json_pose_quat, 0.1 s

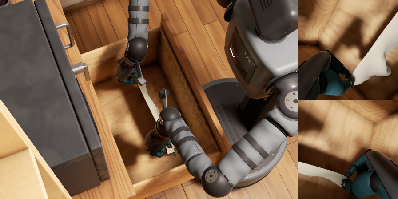R 336 -194 562, -46 11 -88, 86 -20 -47, 0, tips 16 40 123, 16 54 124, 7 45 63, -10 43 56, -22 42 51. L 335 56 563, -42 26 -87, -87 18 47, 0, tips 14 -41 125, 16 -55 127, 6 -45 63, -10 -43 56, -22 -42 51. Camera 580 446 2126, -15 -33 -93, -93 38 1
{"right": {"position": [0.336, -0.194, 0.562], "rotation": [0.190, -0.759, -0.605, 0.149], "gripper": 0.000, "thumb": [0.016, 0.040, 0.123], "index": [0.016, 0.054, 0.124], "middle": [0.007, 0.045, 0.063], "ring": [-0.010, 0.043, 0.056], "little": [-0.022, 0.042, 0.051]}, "left": {"position": [0.335, 0.056, 0.563], "rotation": [0.087, 0.595, -0.762, -0.238], "gripper": 0.000, "thumb": [0.014, -0.041, 0.125], "index": [0.016, -0.055, 0.127], "middle": [0.006, -0.045, 0.063], "ring": [-0.010, -0.043, 0.056], "little": [-0.022, -0.042, 0.051]}}

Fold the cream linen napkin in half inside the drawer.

{"right": {"position": [0.369, -0.195, 0.550], "rotation": [0.189, -0.759, -0.605, 0.149], "thumb": [0.017, 0.050, 0.120], "index": [0.018, 0.045, 0.120], "ring": [-0.011, 0.043, 0.057]}, "left": {"position": [0.367, 0.058, 0.550], "rotation": [0.086, 0.596, -0.762, -0.240], "thumb": [0.017, -0.057, 0.119], "index": [0.020, -0.034, 0.119], "little": [-0.021, -0.041, 0.051]}}
